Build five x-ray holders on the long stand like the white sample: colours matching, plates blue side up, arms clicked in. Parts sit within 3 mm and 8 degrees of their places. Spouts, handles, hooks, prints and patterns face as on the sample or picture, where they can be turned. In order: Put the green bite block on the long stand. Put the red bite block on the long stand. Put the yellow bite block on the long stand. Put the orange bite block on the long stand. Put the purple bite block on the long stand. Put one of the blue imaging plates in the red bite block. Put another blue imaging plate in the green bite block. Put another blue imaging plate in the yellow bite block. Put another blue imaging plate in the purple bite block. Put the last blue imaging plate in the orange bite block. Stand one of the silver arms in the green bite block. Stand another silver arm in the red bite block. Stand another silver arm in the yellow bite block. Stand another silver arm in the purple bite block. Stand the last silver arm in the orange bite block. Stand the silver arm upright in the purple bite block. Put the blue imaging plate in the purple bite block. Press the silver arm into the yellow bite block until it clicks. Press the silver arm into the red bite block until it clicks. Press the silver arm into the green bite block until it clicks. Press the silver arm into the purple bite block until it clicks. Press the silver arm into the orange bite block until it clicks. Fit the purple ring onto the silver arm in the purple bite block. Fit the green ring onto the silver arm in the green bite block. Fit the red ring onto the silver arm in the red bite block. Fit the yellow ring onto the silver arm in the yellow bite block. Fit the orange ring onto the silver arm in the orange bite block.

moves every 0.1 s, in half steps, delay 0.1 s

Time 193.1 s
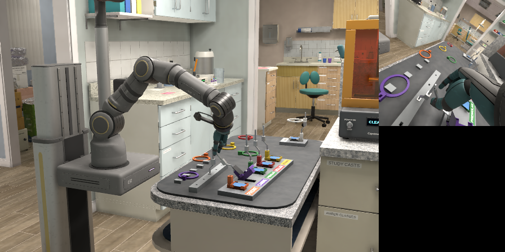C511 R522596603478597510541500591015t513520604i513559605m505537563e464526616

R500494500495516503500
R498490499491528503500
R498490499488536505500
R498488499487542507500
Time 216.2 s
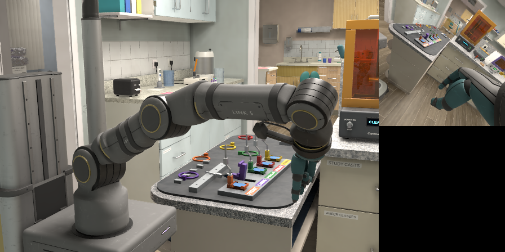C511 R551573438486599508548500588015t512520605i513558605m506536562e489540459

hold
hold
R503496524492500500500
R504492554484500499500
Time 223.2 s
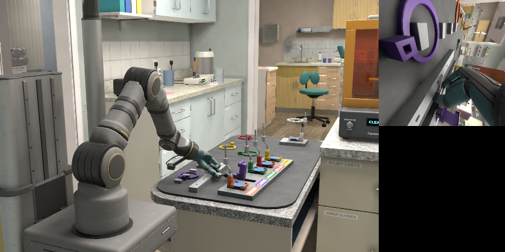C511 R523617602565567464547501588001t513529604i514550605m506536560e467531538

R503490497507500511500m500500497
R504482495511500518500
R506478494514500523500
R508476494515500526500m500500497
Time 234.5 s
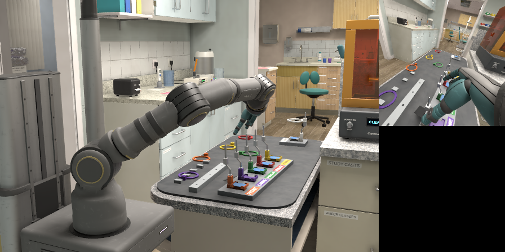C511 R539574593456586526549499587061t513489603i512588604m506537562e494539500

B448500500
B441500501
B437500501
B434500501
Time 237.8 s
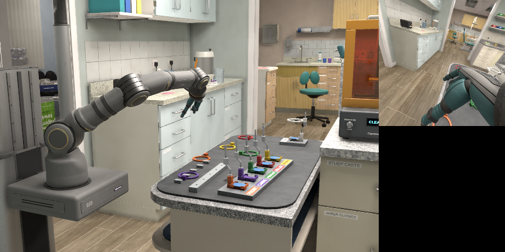C511 R500574681456586526549499587061t513489603i512588604m506537562e458539587

B500571500
B500570500
B500567499
B500564499
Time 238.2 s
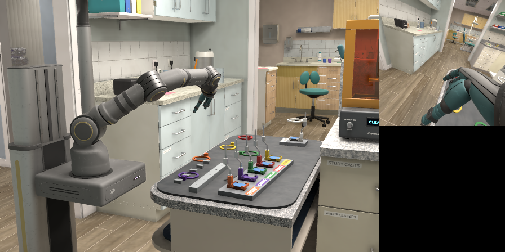C511 R512574709456586526549499587061t513489603i512588604m506537562e470539614

B500559500
B500554500
B500548500
B500541500
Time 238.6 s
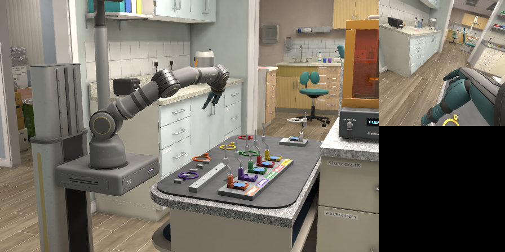C511 R522574730456586526549499587061t513489603i512588604m506537562e479539636

B500534500
B500526500
B500518500
B500509500
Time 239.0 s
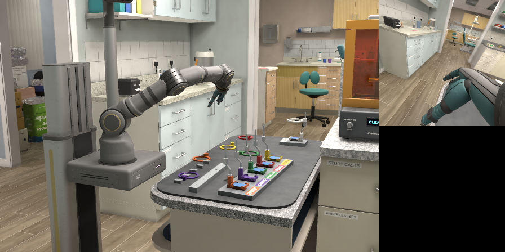C511 R527574741456586526549499587061t513489603i512588604m506537562e484539646

hold
hold
hold
hold
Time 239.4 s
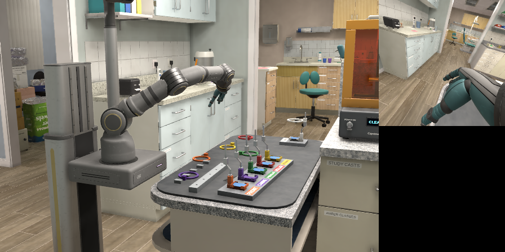C511 R527574741456586526549499587061t513489603i512588604m506537562e484539647

hold
hold
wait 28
R514496481502508501500t500509501i500491500
R530494465505516504500t500512497i500485492
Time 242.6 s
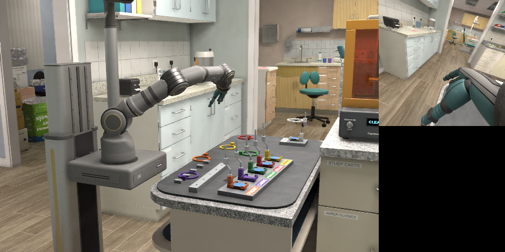C511 R528574741457586526550499587058t513491603i513587604m506537562e484539646

R550490442508528507500t500515491i500484488
R563488427510536507500t500513488i500489488
R568490417510542507500t500511489i500497494
R568490417510544507500t500505494i500496498
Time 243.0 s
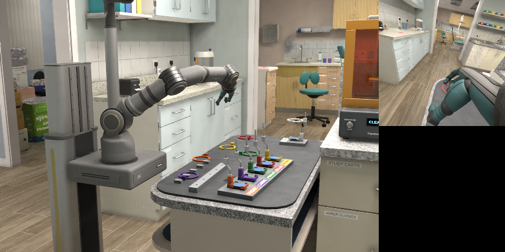C511 R536572731459583538564497577033t513507595i513569593m506537562e483538640

R563492419513544506500t500503497
R558494422513544506500i500500499
R551496424511544504500t500502499i500499499
R546496427511544504500
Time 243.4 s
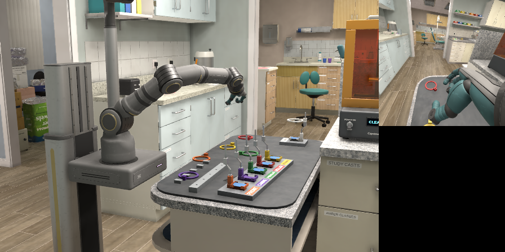C511 R549571716470577556585495553028t513512591i513568591m506537562e479534629

R541498429511546504500t500501500
R536500432512546502500i500499500
R531504434510546501500
R526506439510544501500
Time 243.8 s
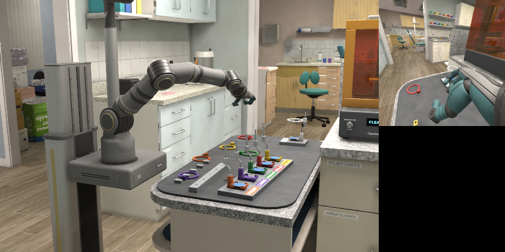C511 R557571704487573567596493526026t513513591i513566591m506537562e472530623

R521506441508544500500
R516508442508544500500
R512508443509546499500
R509510446509546499500
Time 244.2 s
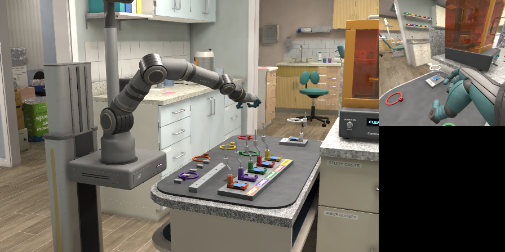C511 R561572694506569573600493498026t513513591i513566591m506537562e465524623

R504512449507546498500
R501514450507546498500
R499516451507544498500
R497516451507544498500
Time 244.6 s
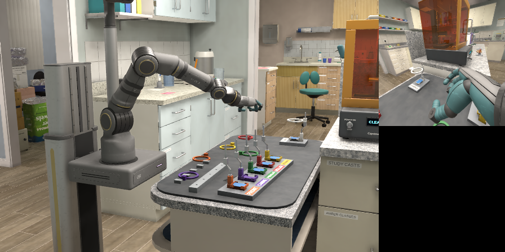C511 R562575685528565571595493469026t513513591i513566591m506537562e458518629

R494516452505546497500
R490516453505546497500
R488516452505546497500
R487518450505546497500
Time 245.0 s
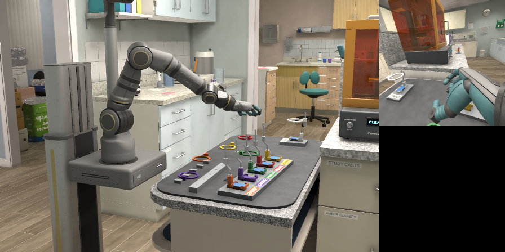C511 R562578676548561563582493444026t513513591i513566591m506537562e453513639

R484520451503548497500
R483522453503548497500
R480526452503548499500
R480526452503546499500
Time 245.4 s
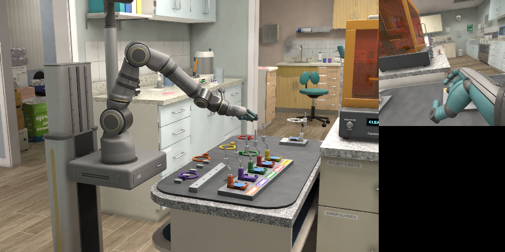C511 R560581668564559549565493424026t513513591i513566591m506537562e451513643

R478528451503546499500
R476528450503546499500
R474530450503548499500
R472528449501548498500
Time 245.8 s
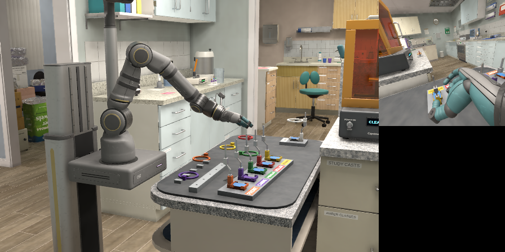C511 R555587658577557527537494407026t513513591i513566591m506537562e453513645

R473530447500546500500
R471532445502546501500
R471532440502546501500
R467534437502548501500
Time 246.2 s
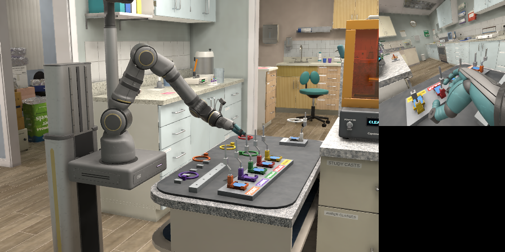C511 R550593647582557504508495400026t513513591i513566591m506537562e458515645

R464536434501548503500
R463538430503548505500
R461540423503546505500
R461542417505546506500
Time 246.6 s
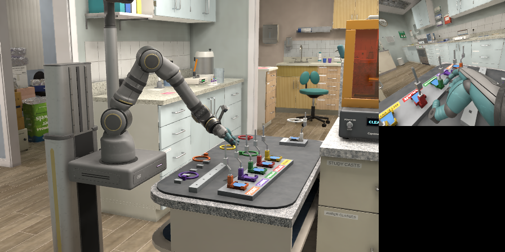C511 R544599636579559483482496402026t513513591i513566591m506537562e462518645

R457546409504546508500
R457548405506546508500
R454550400508544509500
R456546400508542509500
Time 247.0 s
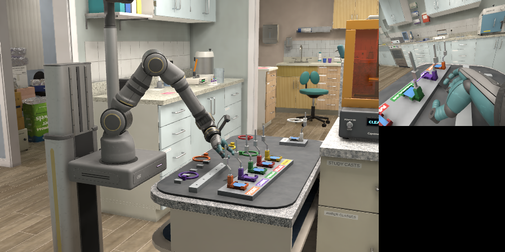C511 R535608616567563462452498412026t513513591i513566591m506537562e468522641

R463538417508534507500
R473528439506524506500
R486516466
hold
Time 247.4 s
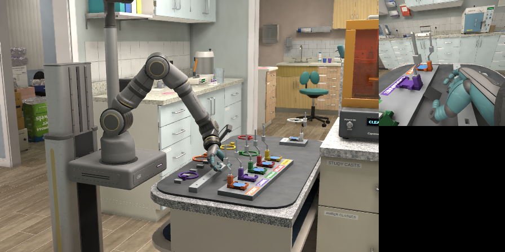C511 R530614605558567454439499421026t513513591i513566591m506537562e470524637

R499500496
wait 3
R512512489503502497500
R522526482504502495500
R526534477
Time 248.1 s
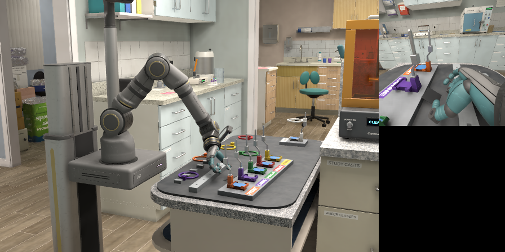C511 R531616603558567454437500422026t513513591i513566591m506537562e472525636

R523528480
R515516486
hold
hold
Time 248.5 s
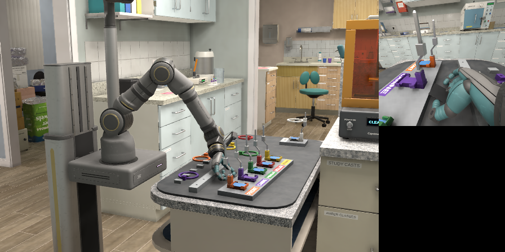C511 R534620600558567454437502422026t513513591i513566591m506537562e475529634

hold
Rt500502500i500497500
Rt501505500i501495500
hold
Ri501495500
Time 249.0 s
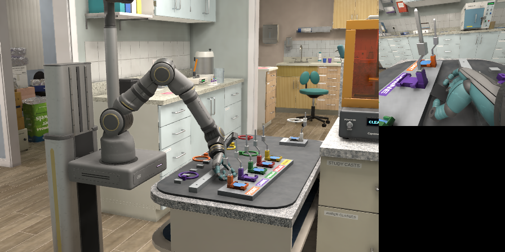C511 R534620600559567454437502422021t513516591i514562591m506537562e475529634

Ri500496500
hold
Rt500502500
Rt499500500
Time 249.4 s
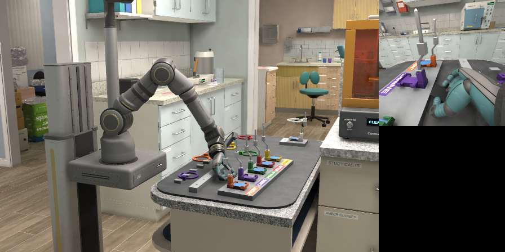C511 R534620600559567454437502422017t514518591i514559591m506537562e475529634

Rt500502499i501497499m500500499
Rm500500497
hold
Ri500497500m500500497
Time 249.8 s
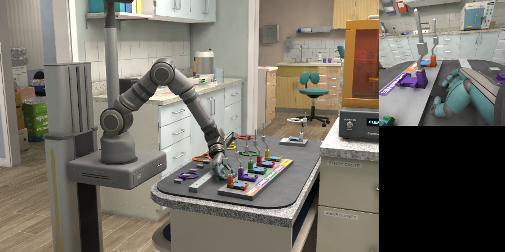C511 R534620600559567454437502422016t514519590i515558591m506537560e475529634

Rm500500498
Rm500500498
hold
hold
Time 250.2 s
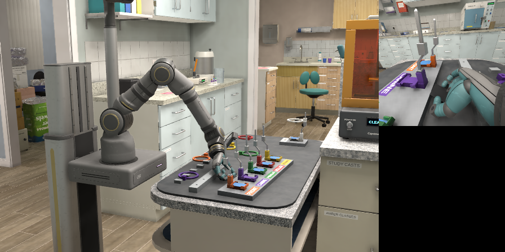C511 R534620600559567454437502422016t514519590i514558592m506537557e475529634

hold
R497492501
R495484503
R493478502
R493478502
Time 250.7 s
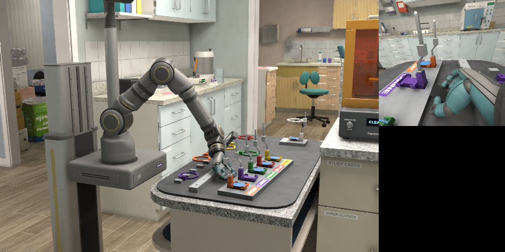C511 R534619600559567455437502422016t514519590i514558592m506537557e473527635

R494486500
hold
hold
Rm500500501
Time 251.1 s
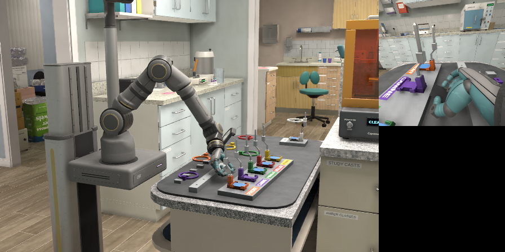C511 R533616600559567454437502422016t514519590i514558592m506537558e472526635

hold
R499498502t499500500
R495486515503494503500
R489468534504488508500
R481448559505480516500
R475434580506474521500t500501500i500498499
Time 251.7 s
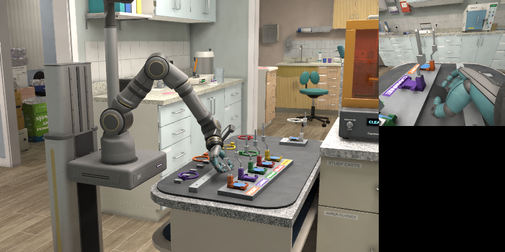C511 R531612606558570460442501418016t513518591i514557592m506537558e467522637

R474426590507470525500i500499499
R474426590506468527500m500500501
R478430583503466530500
R482438578501466530500
